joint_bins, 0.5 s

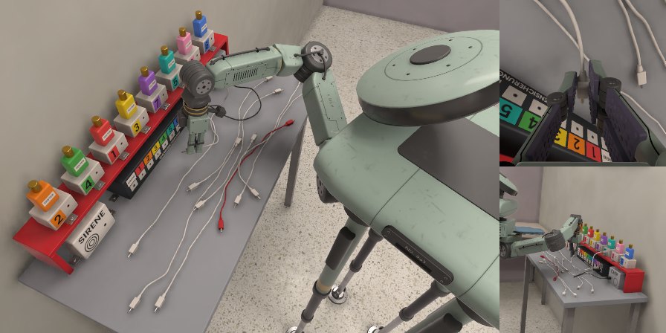R joints 37 109 -69 113 114 -92 14, 613 202 78, 7 15 -99, -92 39 0, 13. Torso joints 601. Base. Camera -11 538 894, 45 -40 -80, -67 -74 0

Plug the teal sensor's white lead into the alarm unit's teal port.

134 129 127 128 119 124 192 1 128 128 128 128
